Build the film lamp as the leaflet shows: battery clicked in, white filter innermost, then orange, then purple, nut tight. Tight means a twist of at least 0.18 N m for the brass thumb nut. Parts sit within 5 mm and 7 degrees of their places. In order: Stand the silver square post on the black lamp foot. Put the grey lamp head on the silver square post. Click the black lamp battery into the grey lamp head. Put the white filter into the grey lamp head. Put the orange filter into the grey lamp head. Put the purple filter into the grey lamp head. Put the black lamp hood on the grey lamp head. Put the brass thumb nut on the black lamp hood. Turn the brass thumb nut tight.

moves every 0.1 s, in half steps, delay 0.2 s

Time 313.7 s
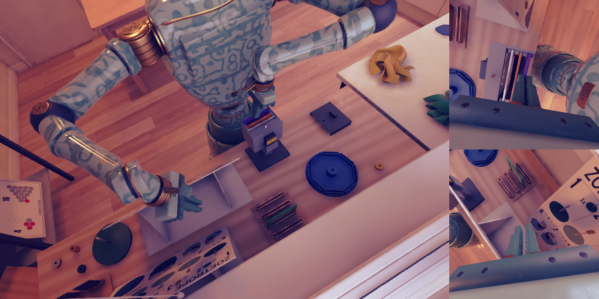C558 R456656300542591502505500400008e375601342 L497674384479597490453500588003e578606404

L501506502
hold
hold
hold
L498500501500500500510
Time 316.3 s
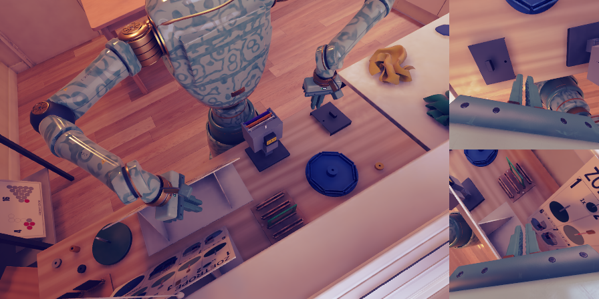C558 R456656300542591502505500400008e375601342 L554690401494600498401494489008e603612453

L560532518503464494500e499506531
L543524514501474495500e500502521
L528514509501484497500
hold
L503500501500498500500
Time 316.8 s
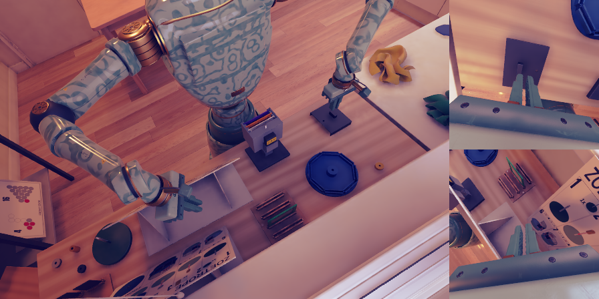C558 R456656300542591502505500400008e375601342 L572700406499600500411499455008e604614463

hold
hold
hold
L498508501500500500533
L497520499500502500500
L499532498
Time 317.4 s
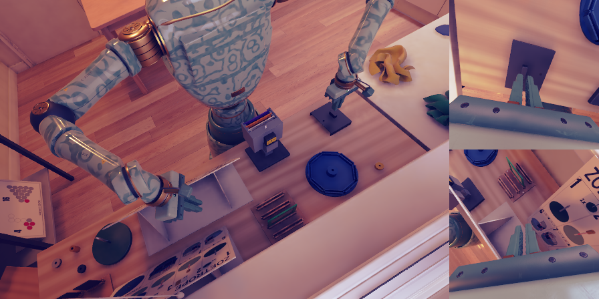C558 R456656300542591502505500400008e375601342 L574701406500600500413500451008e604614464

L500538500499502498500
L500538500
L500534500
L500526500
L500518500
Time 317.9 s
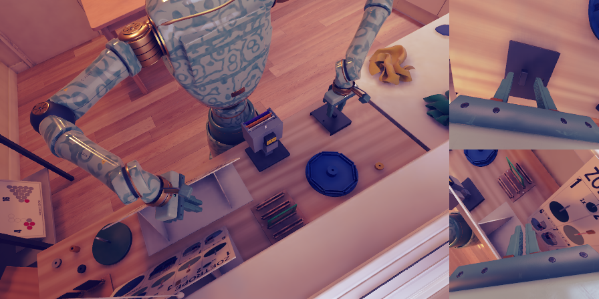C558 R456656300542591502505500400008e375601342 L574709406500600500412500453041e603618462

hold
hold
hold
L500500500500500500460
hold
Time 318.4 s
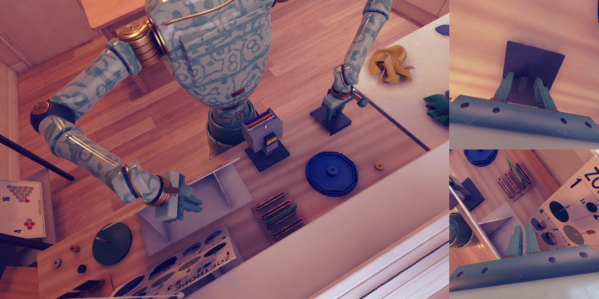C558 R456656300542591502505500400008e375601342 L573714406500600500412500453041e603620460

hold
hold
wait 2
L500492500
L498480501
L494464497500496500500
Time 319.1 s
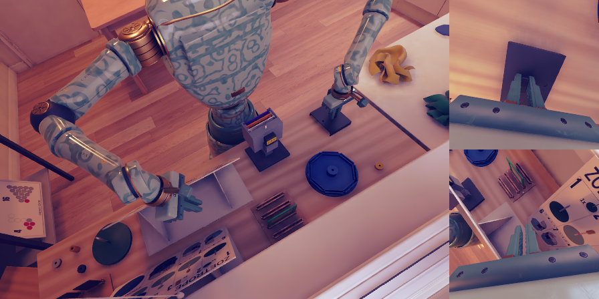C558 R456656300542591502505500400008e375601342 L573714406500600500412500453013e603620460

L484448493500490500500
L474434487500484500500
L463422480501478502500
L453416474501472502500e502474468
L445412470501468502500
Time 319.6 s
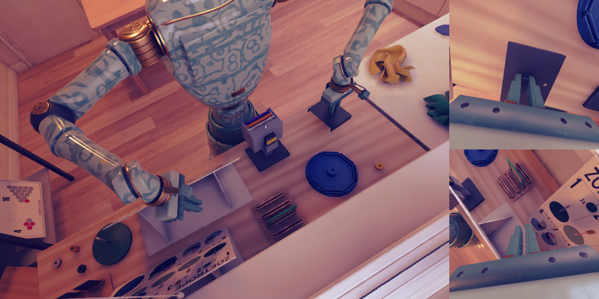C558 R456656300542591502505500400008e375601342 L570701404500600499416500445013e603617461

L442412469502466499500
L441412470500464500500
L442412469501464502500
L442410469501466502500
L442414469501466502500
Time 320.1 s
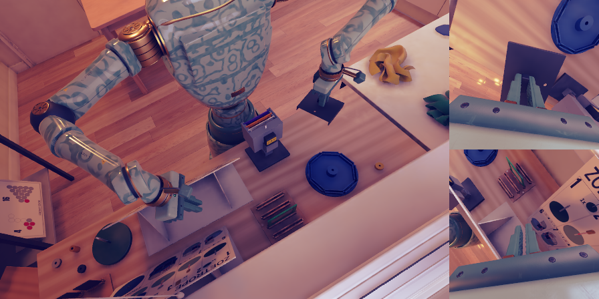C558 R456656300542591502505500400008e375601342 L555678396501600500437500422013e603611451

L440414468500466500500
L437424472501464502500
L431440478501462502500
L421464484500458500500
L411486490500456500500e453502416
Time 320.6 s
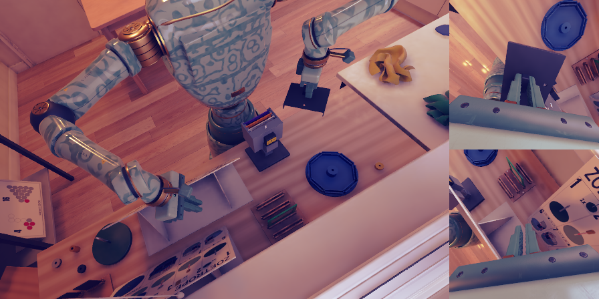C558 R456656300542591502505500400008e375601342 L539656388500600500465500406013e599603433

L403506497501454502500
L399520501501454502500
L395528503499452503500
L395528503498452501500
L400526503500454500500
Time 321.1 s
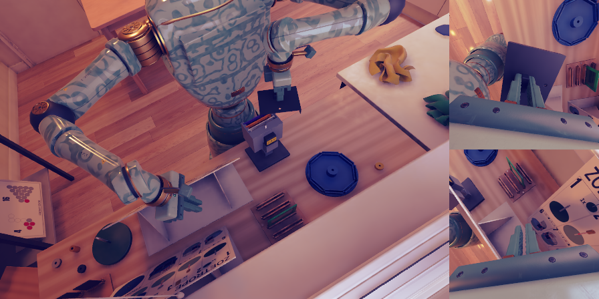C558 R456656300542591502505500400008e375601342 L515656387501600501506501400013e585606411

L407524504500458500500
L426520504499466503500
L445516505499474503500
L466510501500482500500
L484504500500492500500
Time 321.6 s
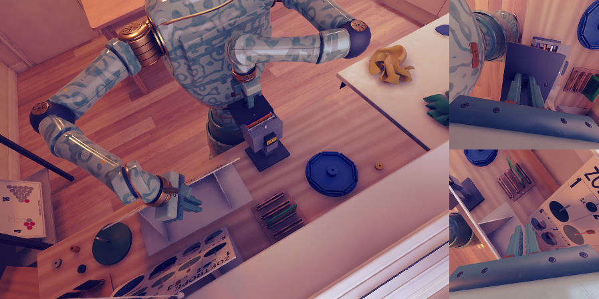C558 R456656300542591502505500400008e375601342 L491662389500600501542501409013e564616395

hold
hold
L501500502
hold
hold
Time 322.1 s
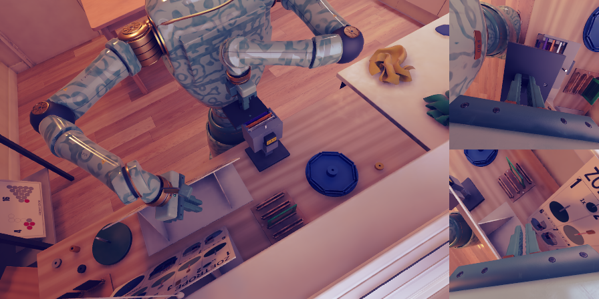C558 R456656300542591502505500400008e375601342 L488663389500600501547501412013e560618393

L501500502
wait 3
L507500496
L517502493
L530502487
L537504483
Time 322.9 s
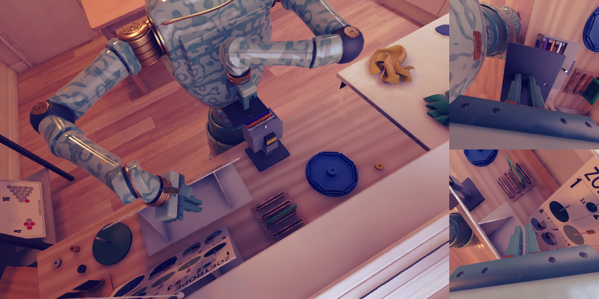C558 R456656300542591502505500400008e375601342 L489663388500600501547501411013e560618394

L539504479499500498500
L536506481
L529508486
L521512492
L510516497
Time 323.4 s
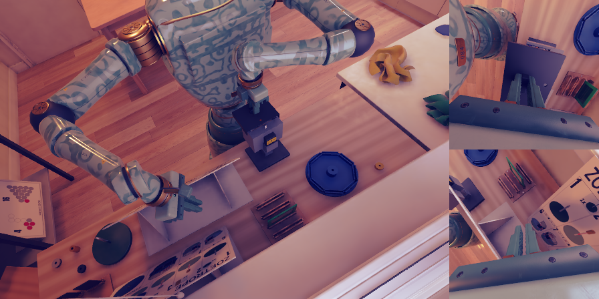C558 R456656300542591502505500400008e375601342 L498665384501600501546500411013e568617398

L502518499
L500518500
L500520500
L501520502
L499518503
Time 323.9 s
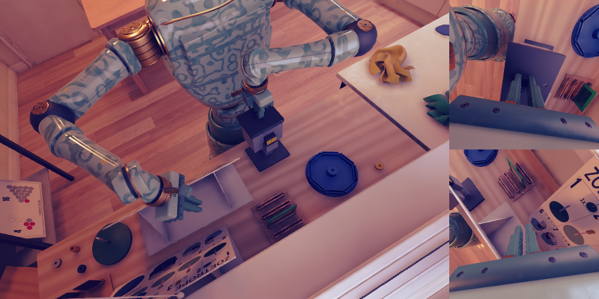C558 R456656300542591502505500400008e375601342 L500669382501600501546500411013e570619399

L498514501
L500510500
hold
hold
hold
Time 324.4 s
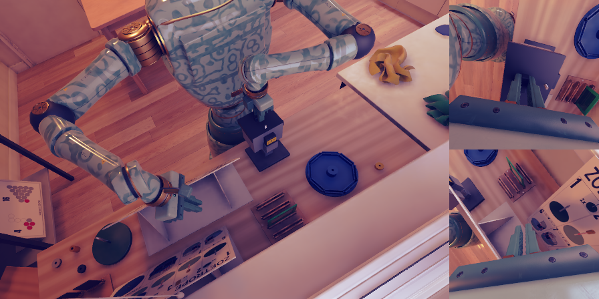C558 R456656300542591502505500400008e375601342 L500674382501600501547500412013e570622400

R491492496 L500504500500500500527
R481484491 L498502501
R469474483 L499490503
R465468479 L499474503
R462466478 L500454500
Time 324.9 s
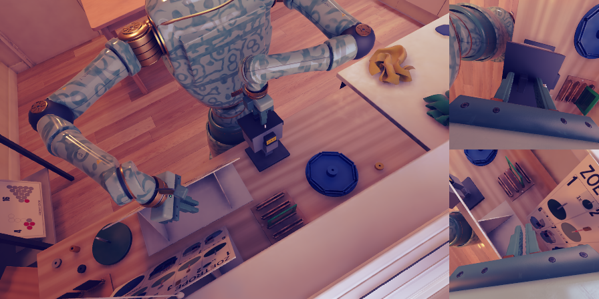C558 R453654298542591502505500400008e374601342 L500674382501600500547500412040e570622400

R460468479 L500438500
R467474483 L499430503
R477482488 L499430503
R487488494 L501440502
L501454502
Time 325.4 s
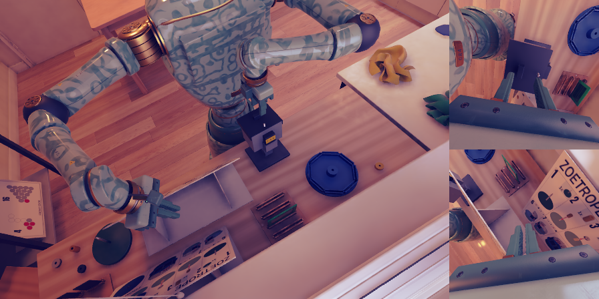C558 R444646293543590502505500400008e371599345 L500659382501600500547500412040e570615399

L500474500
hold
hold
hold
R501506502e502512496 L501506502
R502520499e501538495 L500520500e504516495
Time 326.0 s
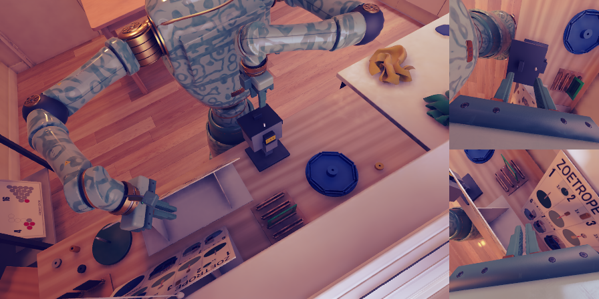C558 R443645293542591502505500400008e371599345 L500651382501600500547500412040e570608398

R502538499501500502500e500564493 L500536500501500502500e504528491
R500546500e500574493 L500544500e505534488
R500542500e497572495 L500542500e505536485
R501528502499500498500e497562495 L498530501e502528483
R500512504e497544499 L499514503499500498500
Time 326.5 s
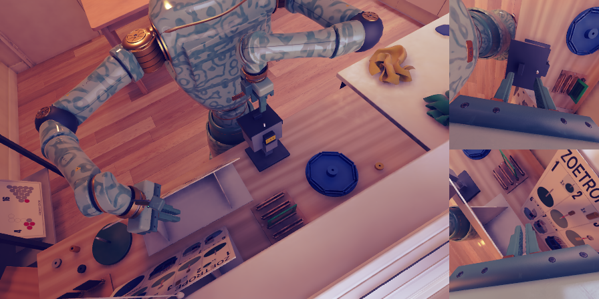C558 R443653293541591503505501400008e371610344 L500659382500600501547501412040e571614396

R499498503 L499500503
hold
hold
hold
L514506496500510500507
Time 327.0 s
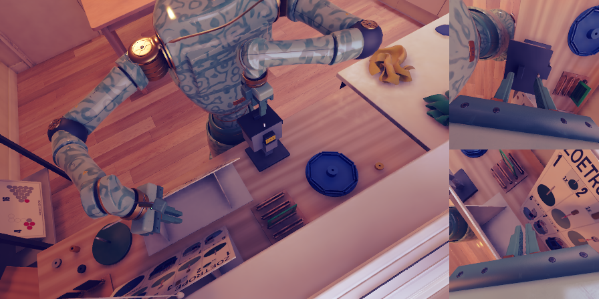C558 R443656293542591502505500400008e371619343 L500662382501600500547500412040e571616394

L526510494500522500500
L542516489500536500500
L555522484500550500500
R500500500 L567526479500560500500
L573528478500564500500
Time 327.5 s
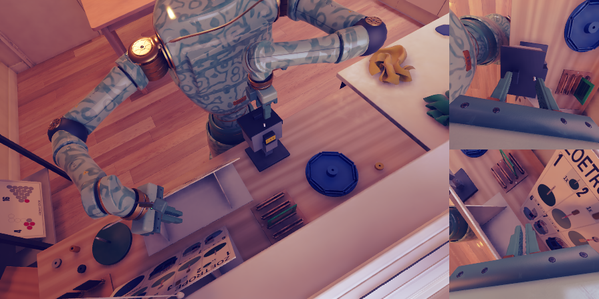C558 R443656293542591502505500400008e371619343 L505664381501600500533500406047e575616397

L579530477500568500500
L579530477500570500500
L576530476500570500500
L576530476500568500500
L579530477497568499500
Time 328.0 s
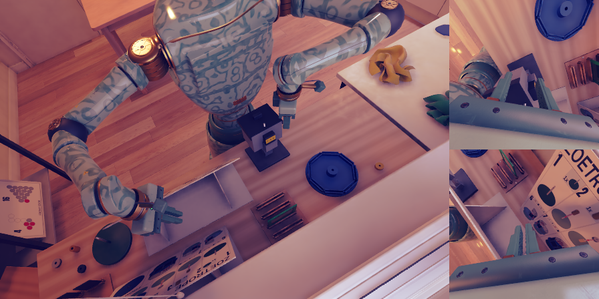C558 R443656293542591502505500400008e371619343 L525672374500600501474501403047e588614409

L579532477497570499500
L579532477500570500500
L576530476500570500500
L578530475499570498500
L578530475497570499500
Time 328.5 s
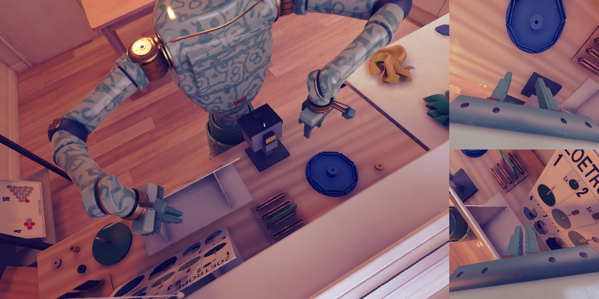C558 R443656293542591502505500400008e371619343 L545681367500600501422500437047e595613419

L579530477497570499500
L577530478499570498500
L576530476499568498500
L576530476500570500500
L579530477500570500500
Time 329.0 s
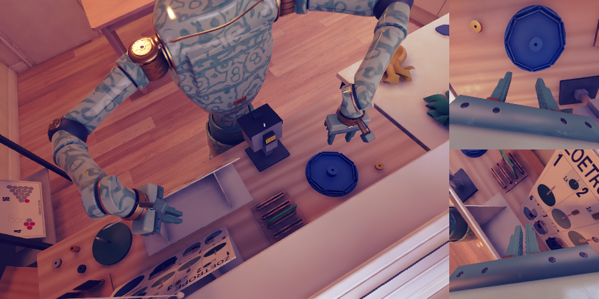C558 R443656293542591502505500400008e371619343 L566689360500600501400500497047e597613423

L579532477497570499500
L576532476497570499500
L576530476499570498500
L570528477499564498500
L562524482500556500500
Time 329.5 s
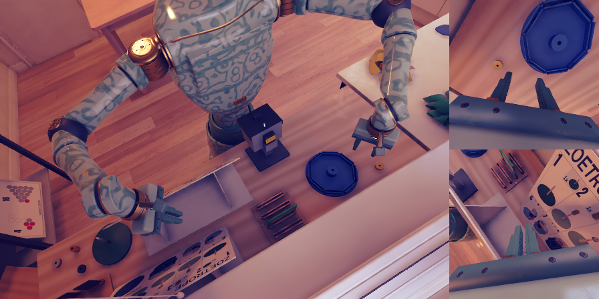C558 R443656293542591502505500400008e371619343 L586698354499600500417499556047e596617421

L546518487500542500500
L531512489497530499500
L515506494497516499500
hold
hold
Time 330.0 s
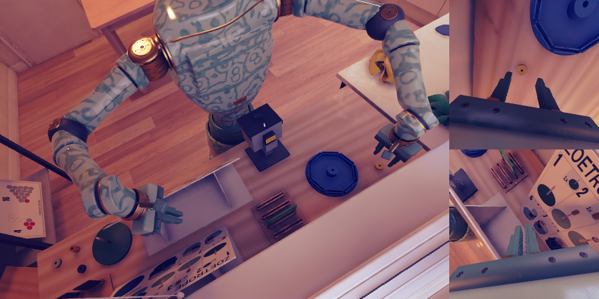C558 R443656293542591502505500400008e371619343 L601704349499600501450499587047e592622415

L500498500
hold
L500500500
L498510501
L498522501
L501536502501502497500
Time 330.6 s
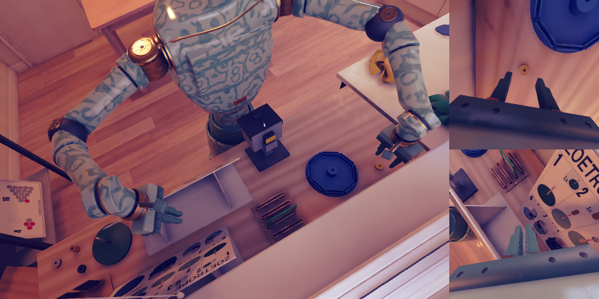C558 R443656293542591502505500400008e371619343 L602704348499600500453500588047e592622415

L501544502
L501544502
L498540501
L498530501
L500520500
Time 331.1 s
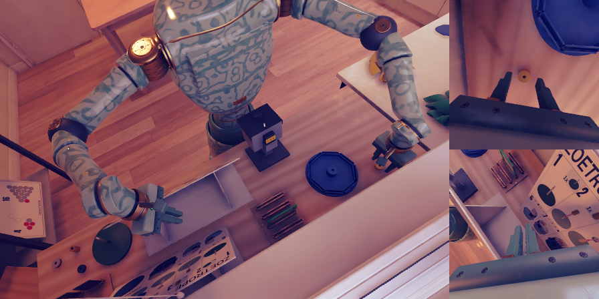C558 R443656293542591502505500400008e371619343 L602715348500600501453500588047e590628413

L500510500
hold
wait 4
L500496500
hold
hold
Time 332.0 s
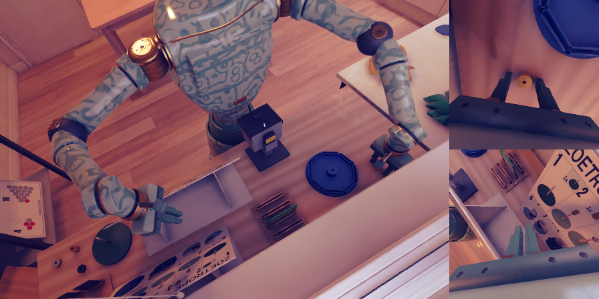C558 R443656293542591502505500400008e371619343 L602719348500600500453500588047e588631412

hold
L498498501500500500460
L498498501500500500460
L501498502500500500460
L501500502500500500490
L498494501500498500490
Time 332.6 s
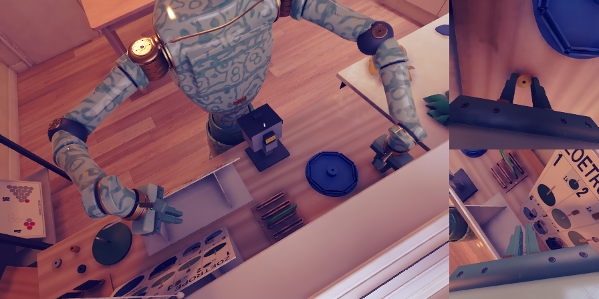C558 R443656293542591502505500400008e371619343 L601718348500600500453500588026e588631412

L497482502500498500490
L490470503500496500500
L478460506498490501500
L462452511498482501500
L445450514500476500500
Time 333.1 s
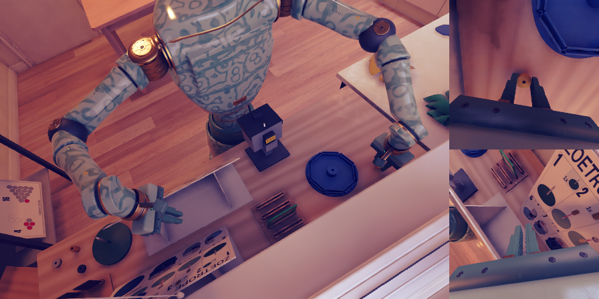C558 R443656293542591502505500400008e371619343 L601715349501600500452500588026e590629413

L428450516500470500500
L417450521500462500500
L411452522500458500500
L406452522499458503500
L406454522499458503500
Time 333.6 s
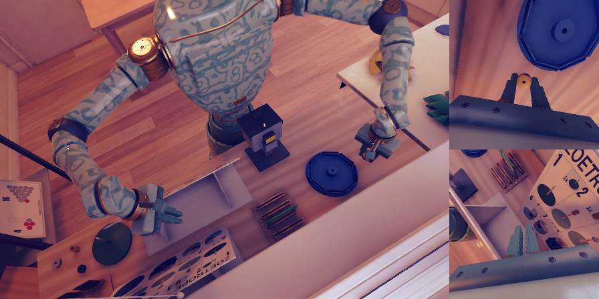C558 R443656293542591502505500400008e371619343 L586702353501600499432502574026e595619419

L409454523499458503500
L406454522500458500500
L406452522500458500500
L406452522501458502500e484476477
L408454521499460503500
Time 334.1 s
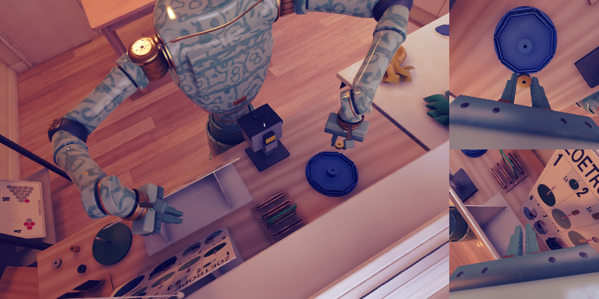C558 R443656293542591502505500400008e371619343 L562690359502600498410502543026e595612420

L408454521498458501500
L407454524498458501500
L409454523499460503500
L408454521499460503500
L410454520499458503500
